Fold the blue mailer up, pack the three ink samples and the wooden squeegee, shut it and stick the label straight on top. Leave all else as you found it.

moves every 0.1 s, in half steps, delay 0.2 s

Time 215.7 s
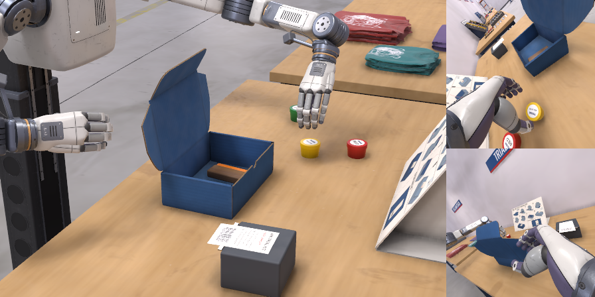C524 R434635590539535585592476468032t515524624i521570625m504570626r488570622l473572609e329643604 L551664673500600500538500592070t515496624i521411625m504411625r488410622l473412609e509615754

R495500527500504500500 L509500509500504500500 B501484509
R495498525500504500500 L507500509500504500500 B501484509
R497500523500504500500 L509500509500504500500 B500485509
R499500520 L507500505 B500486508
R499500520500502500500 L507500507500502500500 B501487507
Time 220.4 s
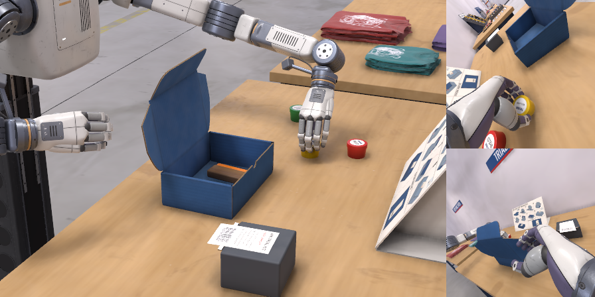C524 R434635590539535585592476468032t515524624i521570625m504570626r488570622l473572609e323644594 L551682674500600500535500594043t515483624i521425626m504424626r488431622l473429610e498621740

L496442497500502500500
L480428487500510500500e510468517
L458424471500520500500
L434430456500530502500
L416434445500538502500
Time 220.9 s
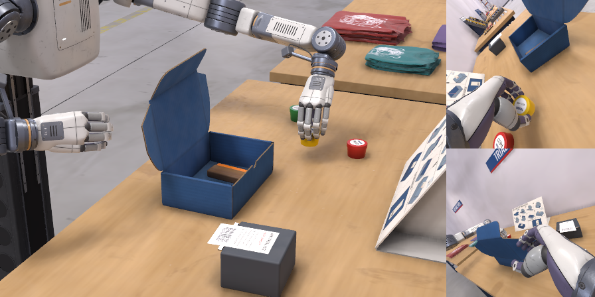C524 R434635591539535585592476468032t515524624i521570625m504570626r488570622l473572609e323644594 L549670672500600500540500592043t515483624i521425626m504424626r488431622l473429610e499616744

L403446434500542502500
L396464431500538500500
L392480428500534500500e499498466
L390492428500532502500e497500460
L389498426500530502500
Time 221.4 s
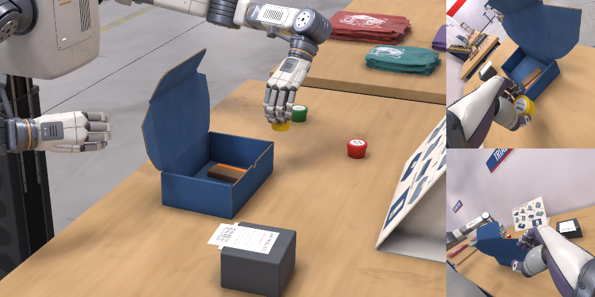C524 R434635590539535585592476468032t515524624i521570625m504570626r488570622l473572609e323644594 L526656657500600500566500575043t515483624i521425626m504424626r488431622l473429610e500614738

L389500426500528502500
L394504429500528500500
L403514436500524500500
L423532450500518500500
L447556467498512502500e485524466
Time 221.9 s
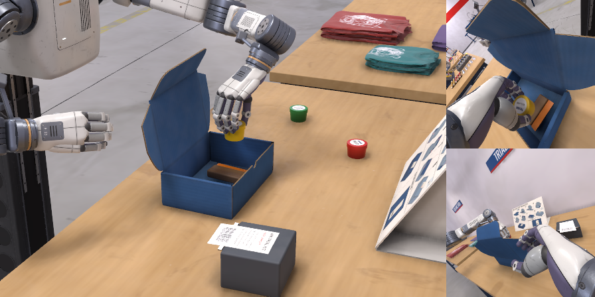C524 R434635590539535585592476468032t515524624i521570625m504570626r488570622l473572609e323644594 L499656639500600501583499555043t515483624i521425626m504424626r488431622l473429610e497616724

L471572482
L487580492
L496576499500500500500
L500566500
L500546500
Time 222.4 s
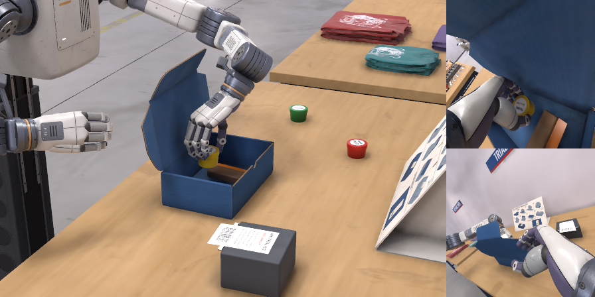C524 R434635590539535585592476468032t515524624i521570625m504570626r488570622l473572609e323644594 L489672632499600500587501549043t515483624i521425626m504424626r488431622l473429610e493624719

L500526500
L500512502
hold
L500500500
hold
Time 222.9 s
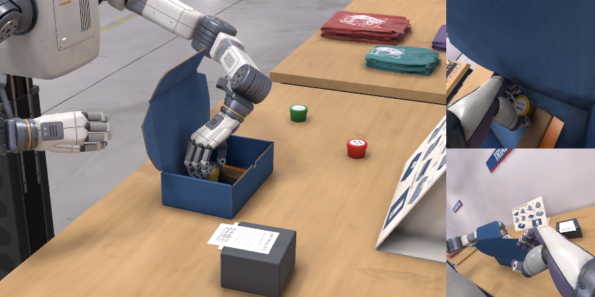C524 R434635590539535585592476468032t515524624i521570625m504570626r488570622l473572609e323644594 L489681632499600500587500549043t515483624i521425626m504424626r488431622l473429610e492627719

hold
Lt500490499i500506499m500504499
Lt499500500i500501500m500501500
Lt500502500i500498500m500498500r500498500l500498500
Lt500504500i500496500m500496500r500495500l500495500
Li500496500
hold
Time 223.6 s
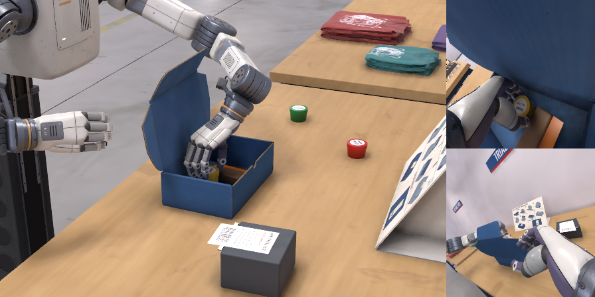C524 R434635590539535585592476468032t515524624i521570625m504570626r488570622l473572609e323644594 L489681632499600500587500549050t515486625i521422626m504421626r488428622l473426610e492627719

Lt500500499m500500499r500492500l500493500
Lt500499500m500501500r500493500
L500490500m500501500
L500472500t500499500
L500446500
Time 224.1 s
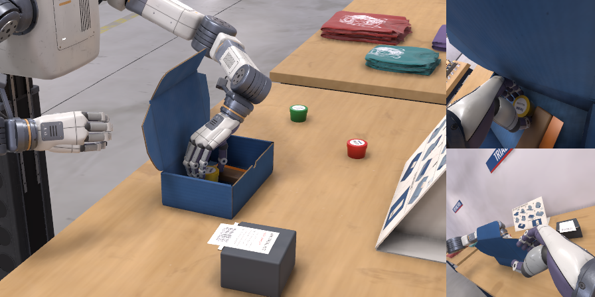C524 R434635590539535585592476468032t515524624i521570625m504570626r488570622l473572609e323644594 L489680632499600500587500549051t515487624i521420626m504420625r488420622l473419610e492627719

L500422500e519460506
L500416500t500510500i500490500m500490500r500490500l500490499
L502434502500498500500
L515448506500490500500
L539452517500476500500
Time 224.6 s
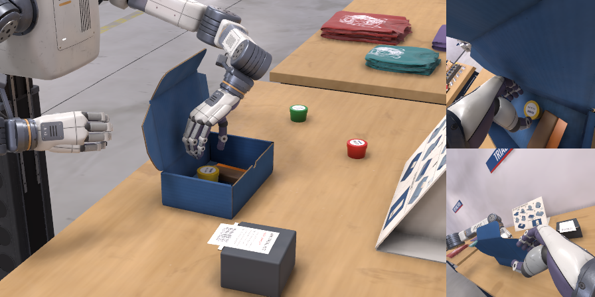C524 R434635590539535585592476468032t515524624i521570625m504570626r488570622l473572609e323644594 L489663632500600500587500550068t515494624i521412626m504412626r488411622l473409609e495619720

L566462530500458500500
L594482540500440500500
L611498548500428500500
L618506551500426500500e509492580
L618506551500424500500
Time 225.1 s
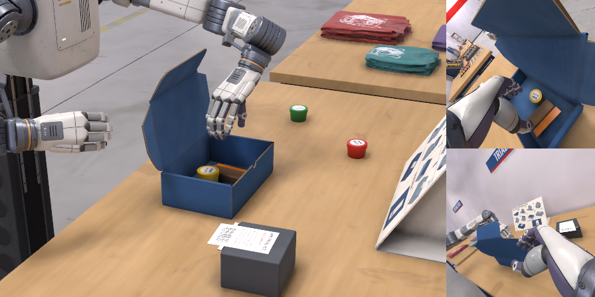C524 R434635590539535585592476468032t515524624i521570625m504570626r488570622l473572609e323644594 L507657640500600500561500579070t515496624i521411626m504411625r488410622l473409608e499616733

L616506551500424498500
L614506551500426498500
L616506551500426498500
L615508549500426500500
L615512549500424500500
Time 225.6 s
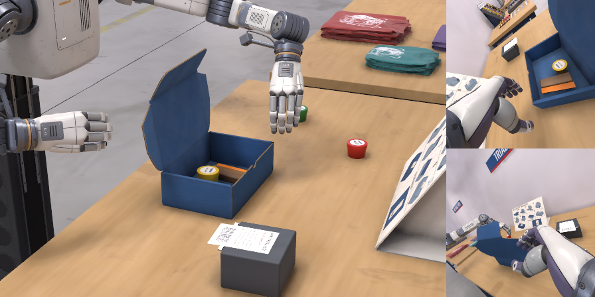C524 R434635590539535585592476468032t515524624i521570625m504570626r488570622l473572609e323644594 L536658653500600500500500600070t515496624i521411626m504411625r488410622l473409608e499614748

L615514549500426498500e503488510
L617516549500426498500e504484499
L613516548502426498500
L611516546502428498500
L592516538502440498500
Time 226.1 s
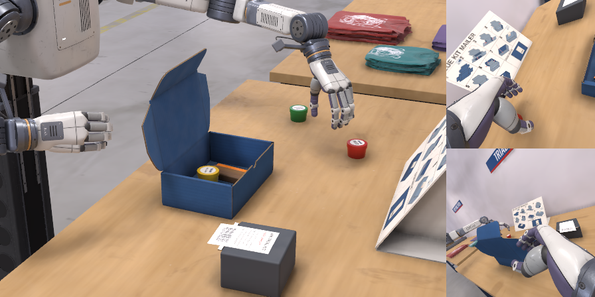C524 R434635591539535585592476468032t515524624i521570625m504570626r488570622l473572609e323644594 L568662667500600500434500575070t515496624i521411626m504411625r488410622l473409608e500612750

L568512527500456498500
L538506513500474498500
L515502506
L502500500502498500500
hold
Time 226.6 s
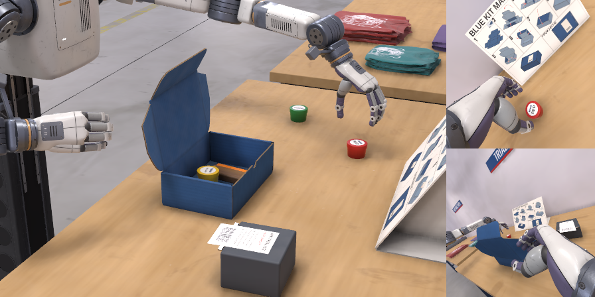C524 R434635590539535585592476468032t515524624i521570625m504570626r488570622l473572609e323644594 L580664672501600499416501554070t515496624i521411626m504411625r488410622l473409608e501611743

hold
L502514500
L502528502
L504546501
L504558499
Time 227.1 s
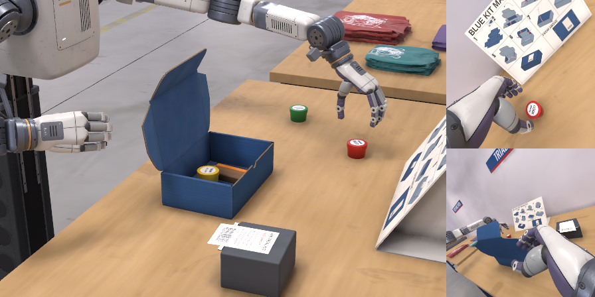C524 R434635590539535585592476468032t515524624i521570625m504570626r488570622l473572609e323644594 L580666672500600500416500554070t515496624i521411626m504411625r488410622l473409608e500612742

L502564500
L500558500
L500542500
L500526498
hold
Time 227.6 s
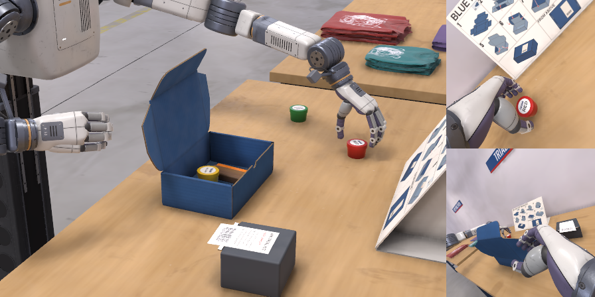C524 R434635590539535585592476468032t515524624i521570625m504570626r488570622l473572609e323644594 L581680672500600500416500554070t515496624i521411626m504411625r488410622l473409608e499618738

hold
hold
Lt500487500i500510500m500512500r500511500l500512501
hold
Lt500488500i500510500m500512500r500511500l499511500
Lt500490500i500512500m500507500r500511500l499509499
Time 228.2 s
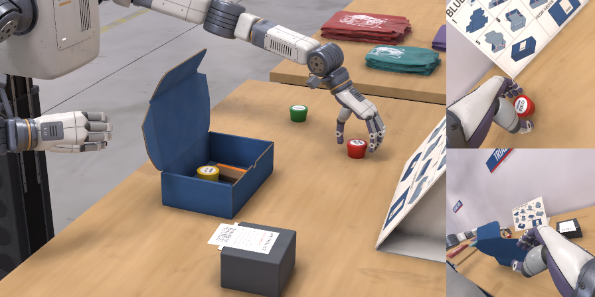C524 R434635590539535585592476468032t515524624i521570625m504570626r488570622l473572609e323644594 L581681672500600500416500554058t515490624i521416626m504417626r488416622l473416610e498619737

Lt500501500i500505500m500501500r500506500l500504500
Li500501500m500502500r500506499l500504500
Lt501493499i499503499m500503499
Lt501484498i499507499m500504499r500502500
Lt501480496i500509498m500505498
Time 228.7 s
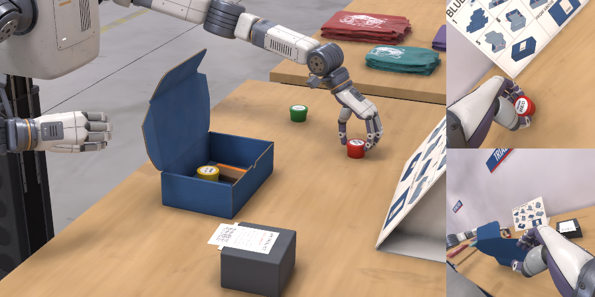C524 R434635590539535585592476468032t515524624i521570625m504570626r488570622l473572609e323644594 L581681672500600500416500554047t515486625i521424626m504424626r488429622l472427609e498619737

hold
Lt501481496i500512498m501508498r500502500l500502500
L500500500t501482497m501509498
hold
hold
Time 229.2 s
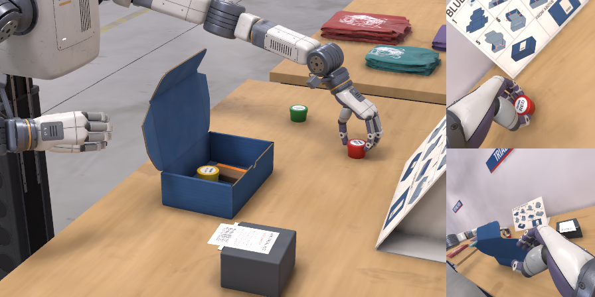C524 R434635590539535585592476468032t515524624i521570625m504570626r488570622l473572609e323644594 L581681672500600500416500554043t515482624i522424626m504424625r488431622l472429609e498619737

hold
L500490500
L500474500
L498452498500504500500e507472519
L489436495500510500500
L472434486500526500500
L454442474500542500500
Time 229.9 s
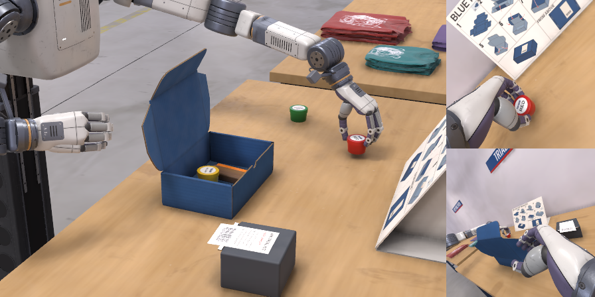C524 R434635590539535585592476468032t515524624i521570625m504570626r488570622l473572609e323644594 L581675672500600500417500555043t515483624i522425626m504424625r488432622l472429609e500614741

L439454466500558500500
L430462461500568500500
L426464457500574502500
L424464456500574502500
L419466452500574502500
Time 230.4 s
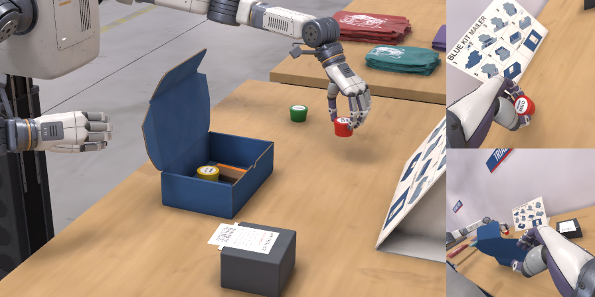C524 R434635590539535585592476468032t515524624i521570625m504570626r488570622l473572609e323644594 L567662664501600500449500586043t515483624i522425626m504424625r488432622l472429609e500613745

L411472449498572502500e504492471
L400482443500570502500
L391492438500568500500
L384498433500566500500
L382500433500564502500
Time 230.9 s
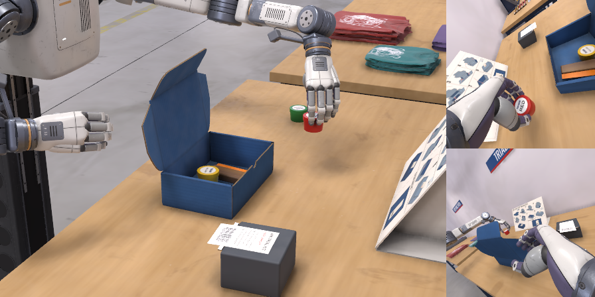C524 R434635591539535585592476468032t515524624i521570625m504570626r488570622l473572609e323644594 L542655650501600500515500599043t515483624i522425626m504424625r488432622l472429609e500612738

L380500431500562502500
L382500433500562502500
L380500431500564502500e484498421
L382500433500562502500e479494418
L391506436500556500500
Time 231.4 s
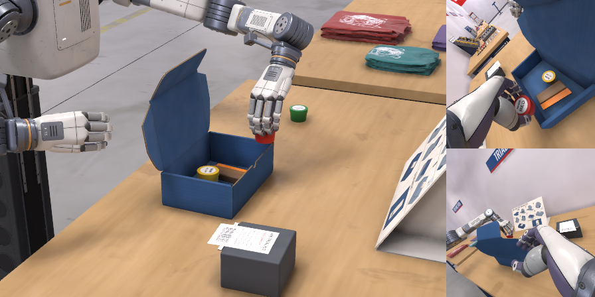C524 R434635591539535585592476468032t515524624i521570625m504570626r488570622l473572609e323644594 L515656634500600500561500579043t515483624i522425626m504424625r488432622l472429609e497614722

L402518444500550500500
L424542458500536500500
L450562472500520500500
L474578487
L489580493e483532490
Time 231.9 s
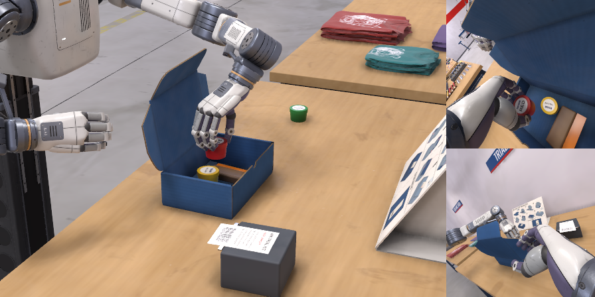C524 R434635590539535585592476468032t515524624i521570625m504570626r488570622l473572609e323644594 L490663620500600500588500547043t515483624i522425626m504424625r488432622l472429609e490617705

L498572498e489520493
L500558498e494508497
L498538500e500500498
L500520502e503496496
L502506502
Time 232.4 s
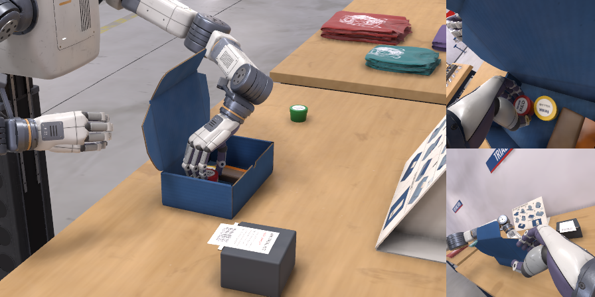C524 R434636590539535585592476468032t515524624i521570625m504570626r488570622l473572609e323644594 L489679619500600500589500546043t515483624i522425626m504424625r488432622l472429609e488622703

hold
L500500500
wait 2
L500502500
L500504500t501485497i499509498m500506499e502494498
Lt500495500i500503500m500502500
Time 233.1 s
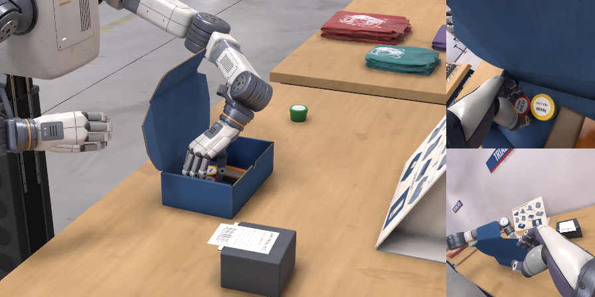C524 R434635590539535585592476468032t515524624i521570625m504570626r488570622l473572609e323644594 L489681619500600500589500546043t515483624i522425626m504424625r488432622l472429609e488622703

Lt500501500i500499500m500499500r500499500l500499500
Lt500503500i500497500m500497500r500496500l500496500
Lt500503500i500496500m500496500r500495500l500495500
hold
Lm500499500r500494500l500494500
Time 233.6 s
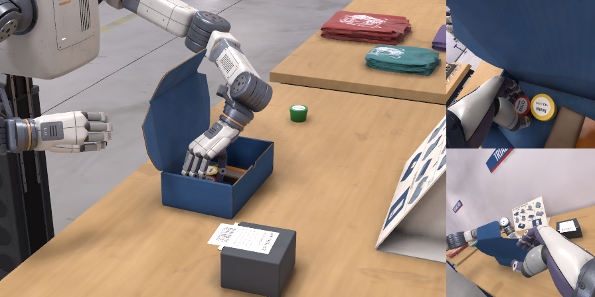C524 R434635590539535585592476468032t515524624i521570625m504570626r488570622l473572609e323644594 L489681619500600500589500546049t515486624i522422626m504421626r488428622l472426609e488621703

Lr500493500l500493500
L500496500t500499500
L500480500
L500460500i499500500
L500432500
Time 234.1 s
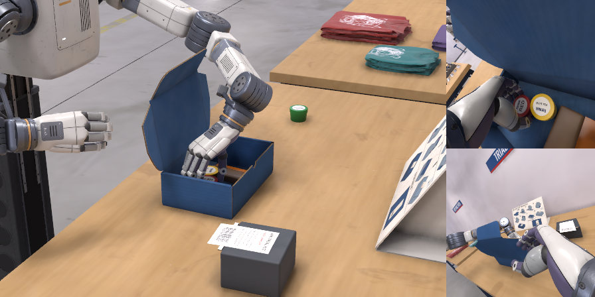C524 R434635590539535585592476468032t515524624i521570625m504570626r488570622l473572609e323644594 L489679619500600500589500546051t515486625i522420626m504420626r488420622l473418609e488620704

L500416500t500505500i500494500m500495500r500494500l500495500
L502424500t500510500i500490500m500490500r500490500l501493500
L503446506r500491500e513470508
L513454522500496502500e520474528
L526454547500492502500l499497499
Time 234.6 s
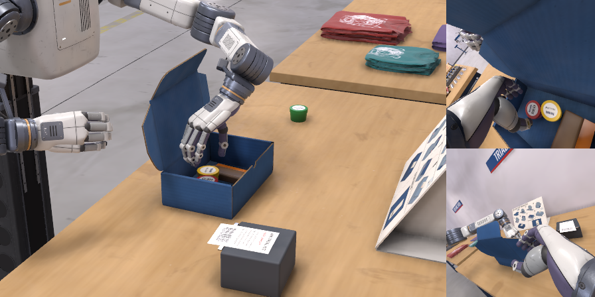C524 R434635590539535585592476468032t515524624i521570625m504570626r488570622l473572609e323644594 L489663620500600500589500546067t515494625i521412626m504412626r488411622l473411609e492613706

L543470577500486500500
L554488602500482500500
L560500615500480500500e528504623
L562504617500480502500e520500620
L562506615500480502500e509500616
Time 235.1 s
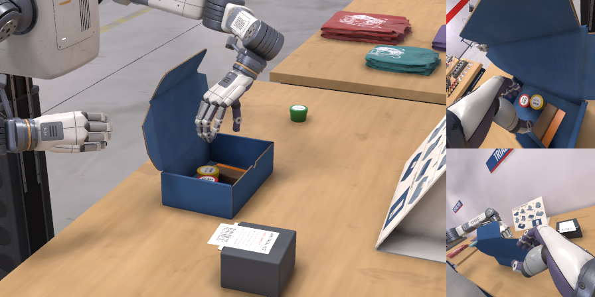C524 R434635590539535585592476468032t515524624i521570625m504570626r488570622l473572609e323644594 L499657639500600499582500557071t515496625i521411626m504410626r488410622l473409609e499611728

L562506615502480502500e500502609
L562504617502480500500e494498606
L562504617500480500500e489496600
L564506617500480500500e484496595
L564506615500480500500e481496585
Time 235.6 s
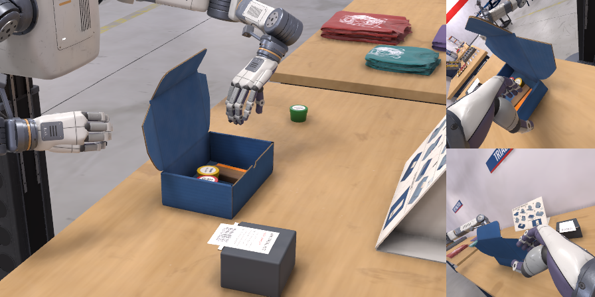C524 R434635590539535585592476468032t515524624i521570625m504570626r488570622l473572609e323644594 L515658669500600500571500570071t515496625i521411626m504410626r488410622l473409609e499611756

L562508615502480500500e478496578
L562510615502480500500e477490572
L562512615500480500500
L564514617500480500500
L562514617500480500500
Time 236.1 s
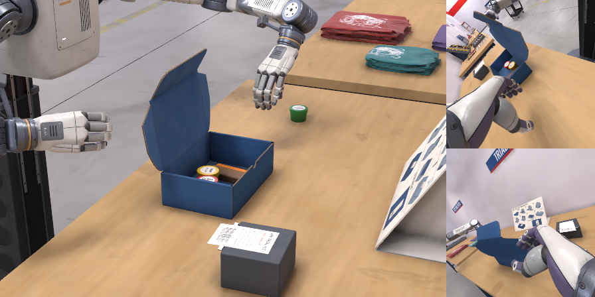C524 R434635590539535585592476468032t515524624i521570625m504570626r488570622l473572609e323644594 L531660698500600500557500582071t515496625i521411626m504410626r488410622l473409609e494609776

L561514613502480500500
L559514609502480500500
L554514600502482500500e490492519
L541510579500486500500e496492513
L527506551500492500500
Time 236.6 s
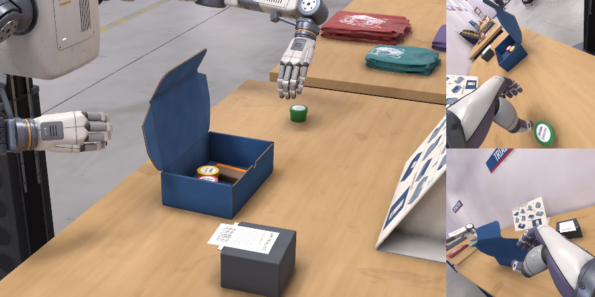C524 R434635590539535585592476468032t515524624i521570625m504570626r488570622l473572609e323644594 L547664729500600500541500591071t515496625i521411626m504410626r488410622l473409609e489609785

L513504522
L505500505
hold
hold
hold
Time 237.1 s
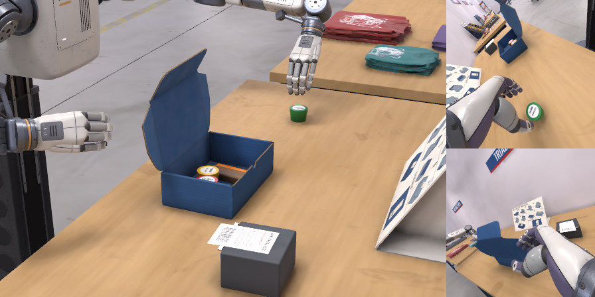C524 R434635590539535585592476468032t515524624i521570625m504570626r488570622l473572609e323644594 L549664733500600500539500592071t515496625i521411626m504410626r488410622l473409609e489609785

L500512500
L502526502
L502546502
L502558502
L502564502
L500558502
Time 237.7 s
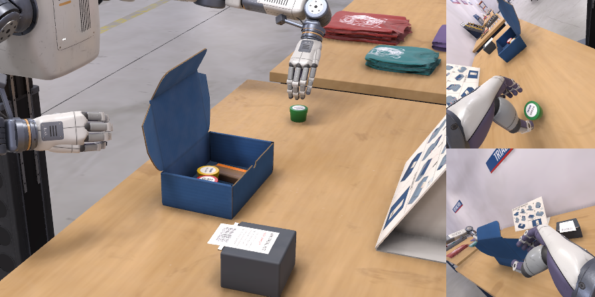C524 R434635590539535585592476468032t515524624i521570625m504570626r488570622l473572609e323644594 L549671733500600500539500592071t515496625i521411626m504410626r488410622l473409609e489612784

L500542500
L500526500
L500512498
hold
L500500500
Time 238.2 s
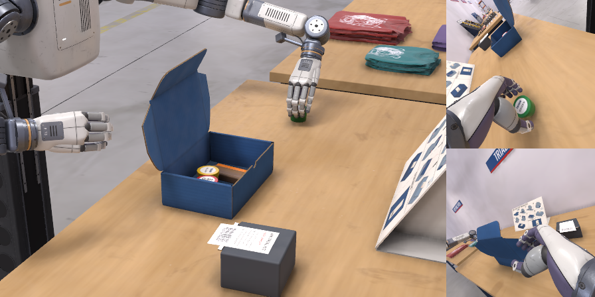C524 R434635590539535585592476468032t515524624i521570625m504570626r488570622l473572609e323644594 L550682734500600500539500592071t515496625i521411626m504410626r488410622l473409609e489616781

Lt500494500i500504500m500506500r500506500l500505501
Lt500488500i500510500m500512500r500512500l500512500
Li500511500m500512500r500512500l500510500
Lt500489500i500511500m500512500r500512500l500506499
Lt500490500i500511500m500506500r500505500l499507499
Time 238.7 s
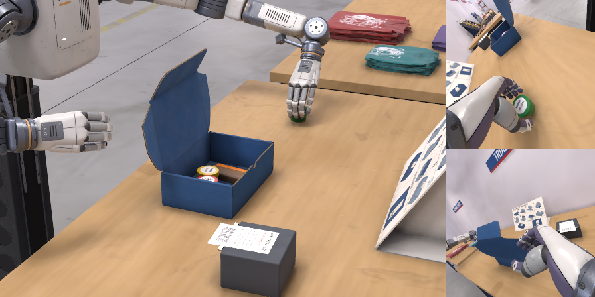C524 R434635590539535585592476468032t515524624i521570625m504570626r488570622l473572609e323644594 L550682734500600500539500592051t515486625i521419626m504421626r488420622l473421610e489616781

Lt500503500i500506500m500500499r500505500l500504500
Lt500498499i500502499m500502499r500504500l500505500
Lt501489498i500505499m500504499
Lt501480496i500507498m501506499
Lt501480497i500509499
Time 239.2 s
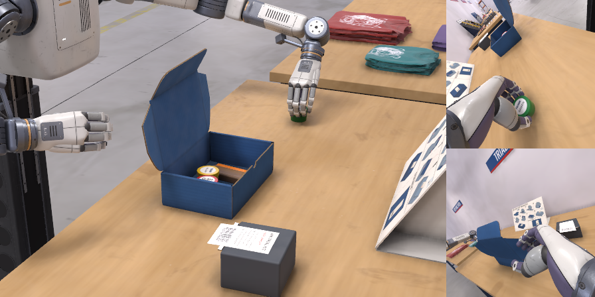C524 R434635590539535585592476468032t515524624i521570625m504570626r488570622l473572609e323644594 L550682734500600500539500592046t515486624i521425626m504424625r488429622l473427609e489616781

Lt501480497i499511498m500508498r500502500l500502500
Lt501481497m500509498
Lr500502500
hold
hold
